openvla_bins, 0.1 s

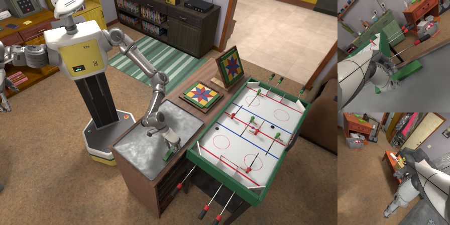R -735 -61 947, 0 63 77, 5 77 -63, 104, tips 9 -10 133, 25 112 135, 7 113 135, -11 113 131. L 20 220 1235, 2 64 76, -85 -39 35, 22, tips 15 -31 134, 26 -69 135, 7 -69 135, -10 -44 63. Base. Camera 1129, 0 -64 -77

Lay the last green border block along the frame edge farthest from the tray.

128 128 128 128 128 128 255 128 128 128 128 128 128 128 128 128 128 128 128 132 116 125 128 124 126 17 128 128 128 128 128 128 128 128 128 127 127 127 128 128 128
